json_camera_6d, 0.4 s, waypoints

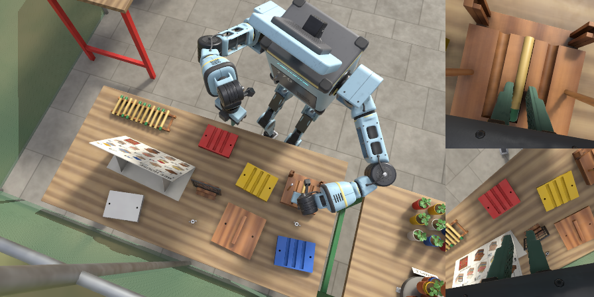R 30 -108 1199, 3 33 94, 73 64 -25, 20. L 375 232 1486, 14 1 99, 93 33 -14, 20. Base. Camera 1540, -3 -33 -94
{"right": {"position": [0.030, -0.108, 1.199], "rotation": [0.683, -0.696, 0.224, 0.730, 0.637, -0.247], "gripper": 0.020}, "left": {"position": [0.375, 0.232, 1.486], "rotation": [0.327, -0.944, -0.034, 0.934, 0.329, -0.140], "gripper": 0.020}, "base": [0.000, 0.000, 0.000]}

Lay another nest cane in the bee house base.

{"right": {"position": [0.030, -0.108, 1.199], "rotation": [0.686, -0.693, 0.223, 0.727, 0.640, -0.248], "gripper": 0.020}, "left": {"position": [0.373, 0.198, 1.392], "rotation": [0.327, -0.944, -0.034, 0.934, 0.328, -0.140], "gripper": 0.020}, "base": [0.000, 0.000, 0.000]}
